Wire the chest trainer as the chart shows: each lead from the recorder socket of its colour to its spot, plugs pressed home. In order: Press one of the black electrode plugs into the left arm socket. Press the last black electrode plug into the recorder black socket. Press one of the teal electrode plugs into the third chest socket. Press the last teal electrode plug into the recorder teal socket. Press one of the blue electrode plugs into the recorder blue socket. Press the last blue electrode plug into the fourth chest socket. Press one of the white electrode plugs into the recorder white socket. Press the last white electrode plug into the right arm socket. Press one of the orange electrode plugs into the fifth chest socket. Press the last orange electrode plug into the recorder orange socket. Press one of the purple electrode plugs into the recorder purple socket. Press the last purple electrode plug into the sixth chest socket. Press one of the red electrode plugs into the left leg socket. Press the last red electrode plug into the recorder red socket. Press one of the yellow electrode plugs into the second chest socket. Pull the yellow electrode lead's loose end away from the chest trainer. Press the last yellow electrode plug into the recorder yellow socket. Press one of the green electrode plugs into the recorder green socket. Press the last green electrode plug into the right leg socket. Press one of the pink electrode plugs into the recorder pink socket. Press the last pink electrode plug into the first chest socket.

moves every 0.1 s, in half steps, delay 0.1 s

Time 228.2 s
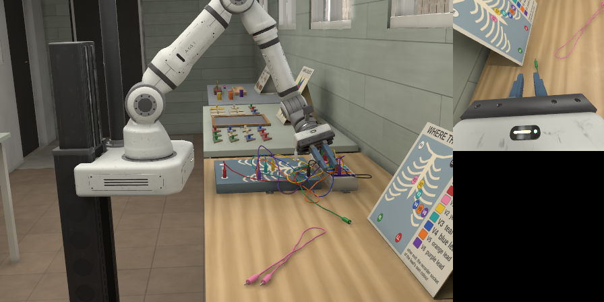C513 R573601589532563429406512468021e514481626

R502584467491496516500
R502566483
R501536493499498501500
R500512500
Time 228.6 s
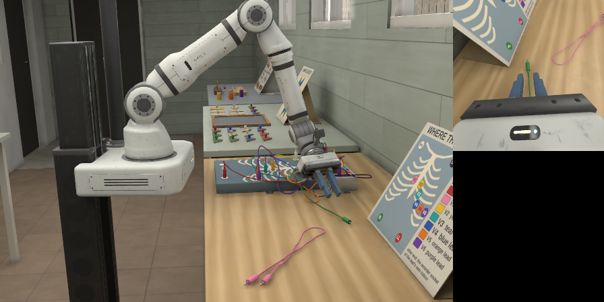C513 R573616583527562426406500465021e523492624

hold
hold
hold
hold
R509508481
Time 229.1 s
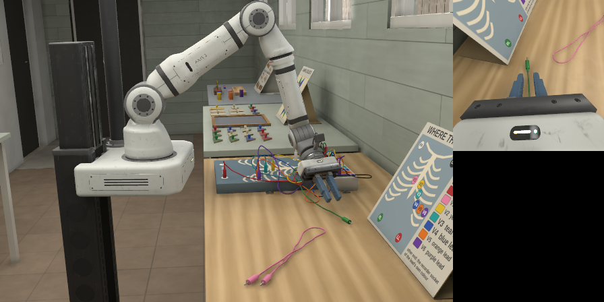C513 R573617583528562426406500465021e523492624

R518516462
R525524445
R524528443
R520532456500498500500
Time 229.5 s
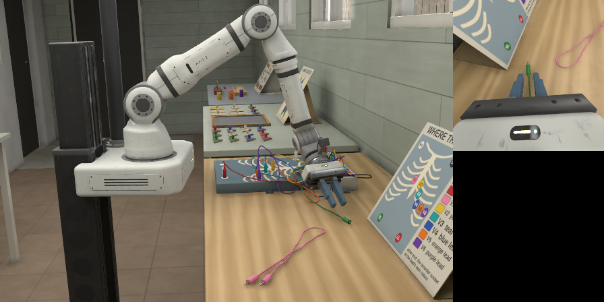C513 R577620575528562426406500465021e526497618

R512534471
R506526487
R501516496
R500508500
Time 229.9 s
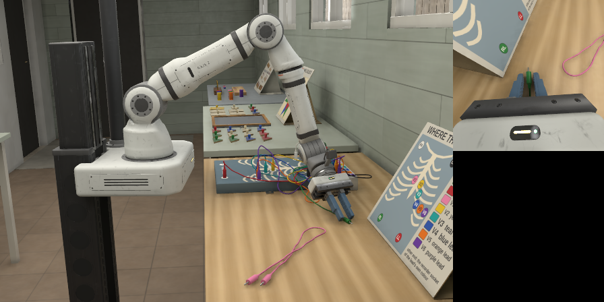C513 R579626570528562427407500464021e529502615

hold
hold
R500506500501500501479
hold
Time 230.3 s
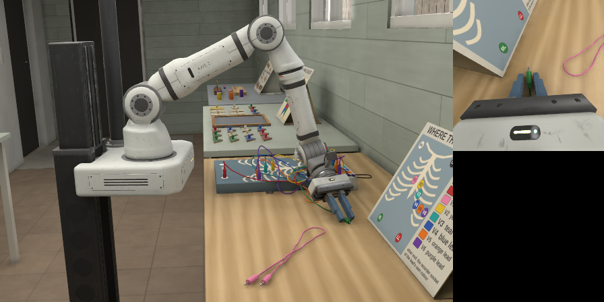C513 R579626570528561426407500464021e529502615

hold
hold
R503506503
hold
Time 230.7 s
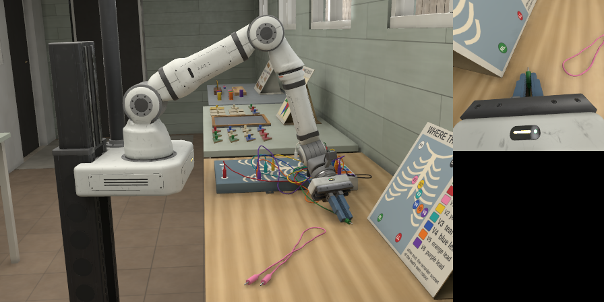C513 R579626569528561426407500464011e529502615

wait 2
R501478501
R501446501
R499406501500500500500
R495386506
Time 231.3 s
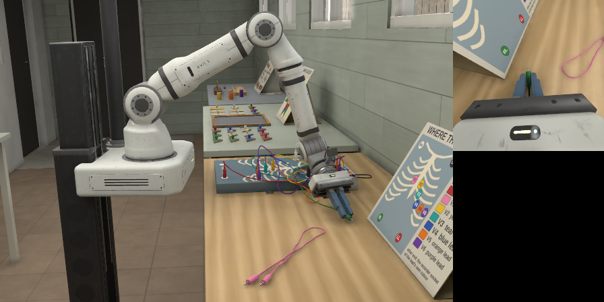C513 R580620570528562427407500464011e524494615

R490380523503500497500
R483390546505502494500
R475412577508502488500
R471438602508500485500
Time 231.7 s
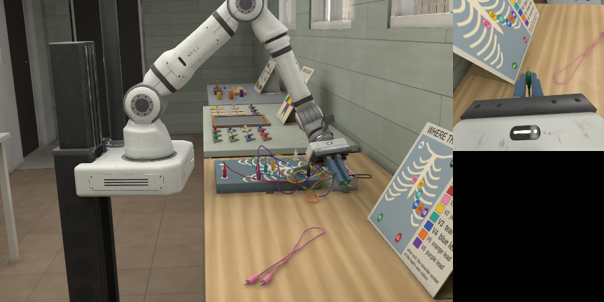C513 R577596576530563428407504464011e510477620

R467460615510500482500
R466472620513500482500
R465476621513498482500
R463476623516498482500
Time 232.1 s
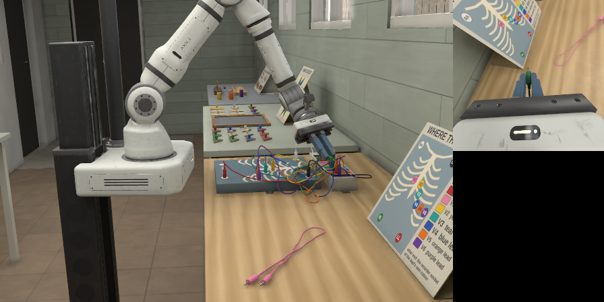C513 R571588600538564433408518465011e499469632

R465476624516498482500
R466476622517498481500
R466476622517496481500
R465476624520496480500
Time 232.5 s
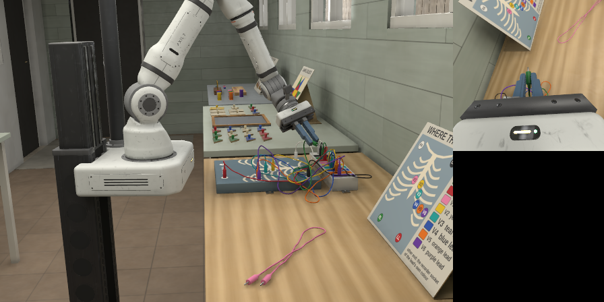C513 R564582625548565441412534466011e488464642

R465476624521496479500
R465476624524498479500
R461478623530504478500
R453480622537510477500
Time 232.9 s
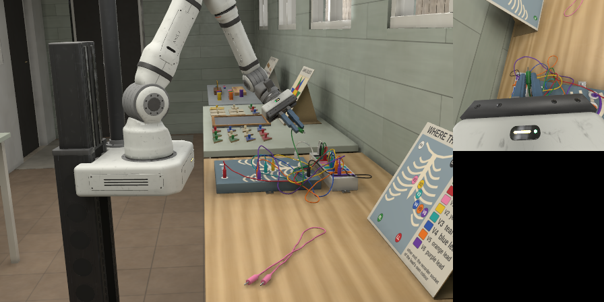C513 R556577650559565452419552471011e478460649

R445486614544520475500
R438492606549530474500
R436498590552538477500
R436502575552544477500
